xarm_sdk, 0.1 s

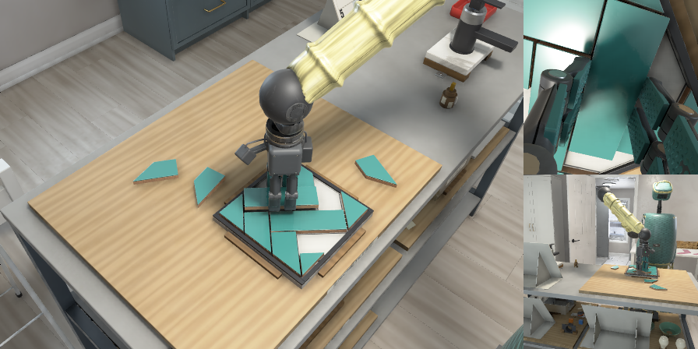R 639 -89 931, -1 0 -100, 72 -69 0, 46. Base. Camera 244 398 1675, 45 -49 -74, -72 -69 2
arm.set_servo_cartesian([639.0, -89.3, 930.6, -179.9, 0.5, 46.3])
arm.set_gripper_position(347)
base.move(0.0, 0.0, 0.0)

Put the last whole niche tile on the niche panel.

arm.set_servo_cartesian([639.2, -88.6, 929.4, -179.9, 0.5, 46.3])
arm.set_gripper_position(271)
base.move(0.2, 0.0, 0.0)
